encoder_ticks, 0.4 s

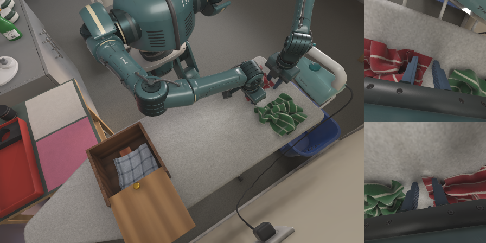R joints 92 -3 -100 79 -81 62 -8, 414 168 137, -2 33 -94, -100 2 3, 28. L joints 106 62 -115 113 95 -79 -38, 406 289 133, -4 0 -100, 100 6 -4, 30. Torso joints 356. Base. Camera 660 -255 813, -40 19 -90, 52 85 -6
3097,2011,916,2950,1121,2756,1959,28,3255,2757,738,3332,3123,1150,1612,30,356,0,0,2048

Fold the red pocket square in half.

3089,2003,911,2939,1116,2751,1956,28,3246,2758,737,3331,3117,1157,1612,30,355,0,0,2048
